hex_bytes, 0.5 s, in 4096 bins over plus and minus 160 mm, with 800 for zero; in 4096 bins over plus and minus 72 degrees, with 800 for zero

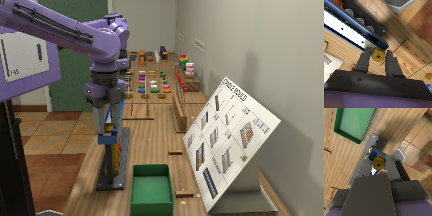R -141 300 647, 0 100 0, -72 0 -69, 37. L -165 302 1011, 0 100 0, -51 0 86, 37. Base. Camera 498, 1 35 94, 100 -2 0

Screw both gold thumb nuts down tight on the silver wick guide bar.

800800800801801744CDF7FB7FA7FE7FF80472CCDD800800800
